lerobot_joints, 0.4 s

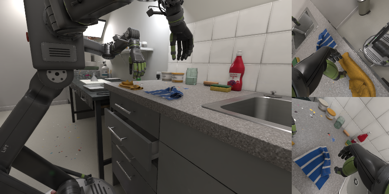R joints 103 74 -86 120 -97 69 -151, 450 -279 1084, 1 0 -100, 94 33 1, 38, tips 15 20 124, 21 74 125, 4 73 126, -12 74 122, -28 76 109. L joints 77 18 -71 106 86 -87 -10, 371 -23 993, 2 28 -96, 8 96 28, 46, tips 15 -16 124, 21 -77 125, 4 -77 125, -12 -78 121, -27 -80 109. Torso joints 430. Base. Camera -19 -759 1052, 53 82 -22, 84 -54 2
{"right_j1.pos": 102.8, "right_j2.pos": 74.4, "right_j3.pos": -86.1, "right_j4.pos": 119.7, "right_j5.pos": -96.6, "right_j6.pos": 69.1, "right_j7.pos": -151.2, "right_grip.pos": 40, "right_thumb_x.pos": 15.0, "right_thumb_y.pos": 20.0, "right_thumb_z.pos": 124.1, "right_index_x.pos": 21.2, "right_index_y.pos": 73.6, "right_index_z.pos": 125.2, "right_middle_x.pos": 3.7, "right_middle_y.pos": 73.3, "right_middle_z.pos": 125.6, "right_ring_x.pos": -12.3, "right_ring_y.pos": 74.0, "right_ring_z.pos": 121.9, "right_little_x.pos": -27.6, "right_little_y.pos": 75.7, "right_little_z.pos": 108.9, "left_j1.pos": 77.1, "left_j2.pos": 18.2, "left_j3.pos": -71.3, "left_j4.pos": 105.9, "left_j5.pos": 85.5, "left_j6.pos": -86.8, "left_j7.pos": -9.9, "left_grip.pos": 48, "left_thumb_x.pos": 15.3, "left_thumb_y.pos": -16.1, "left_thumb_z.pos": 124.4, "left_index_x.pos": 21.1, "left_index_y.pos": -77.3, "left_index_z.pos": 125.2, "left_middle_x.pos": 3.9, "left_middle_y.pos": -77.2, "left_middle_z.pos": 124.9, "left_ring_x.pos": -12.2, "left_ring_y.pos": -77.5, "left_ring_z.pos": 121.3, "left_little_x.pos": -27.4, "left_little_y.pos": -79.6, "left_little_z.pos": 109.1, "t1.pos": 430.4, "forward.pos": 0.0, "left.pos": 0.0, "turn_left.pos": 0.0}

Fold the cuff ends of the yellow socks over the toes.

{"right_j1.pos": 102.7, "right_j2.pos": 74.4, "right_j3.pos": -86.1, "right_j4.pos": 119.8, "right_j5.pos": -96.6, "right_j6.pos": 69.0, "right_j7.pos": -151.2, "right_grip.pos": 40, "right_thumb_x.pos": 14.7, "right_thumb_y.pos": 19.4, "right_thumb_z.pos": 124.2, "right_index_x.pos": 21.0, "right_index_y.pos": 73.7, "right_index_z.pos": 125.7, "right_middle_x.pos": 3.8, "right_middle_y.pos": 72.7, "right_middle_z.pos": 125.2, "right_ring_x.pos": -12.1, "right_ring_y.pos": 73.9, "right_ring_z.pos": 122.1, "right_little_x.pos": -27.5, "right_little_y.pos": 75.7, "right_little_z.pos": 108.9, "left_j1.pos": 69.4, "left_j2.pos": 20.1, "left_j3.pos": -70.3, "left_j4.pos": 109.5, "left_j5.pos": 76.5, "left_j6.pos": -74.9, "left_j7.pos": -2.6, "left_grip.pos": 48, "left_thumb_x.pos": 15.0, "left_thumb_y.pos": -15.4, "left_thumb_z.pos": 124.5, "left_index_x.pos": 21.2, "left_index_y.pos": -77.2, "left_index_z.pos": 125.2, "left_middle_x.pos": 3.9, "left_middle_y.pos": -77.3, "left_middle_z.pos": 124.9, "left_ring_x.pos": -12.5, "left_ring_y.pos": -77.0, "left_ring_z.pos": 121.6, "left_little_x.pos": -27.0, "left_little_y.pos": -79.0, "left_little_z.pos": 109.9, "t1.pos": 430.2, "forward.pos": 0.1, "left.pos": 0.1, "turn_left.pos": 0.0}
